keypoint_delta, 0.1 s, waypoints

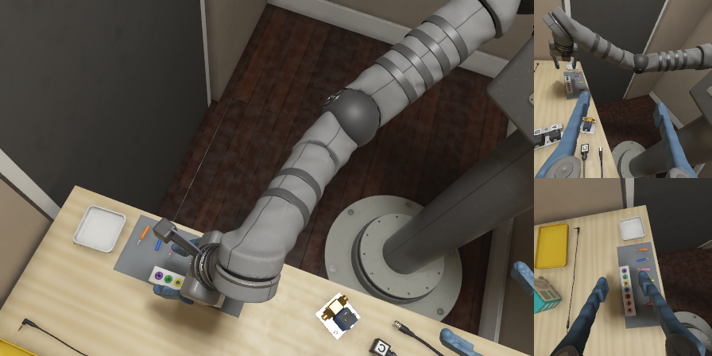R -99 767 163, -48 86 15, 32 1 95, 60. L 341 586 85, -54 37 76, 78 -14 62, 124. Camera 906, 7 91 41, 100 -8 0

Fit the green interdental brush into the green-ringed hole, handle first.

R505491497503502501503501501 L500500500
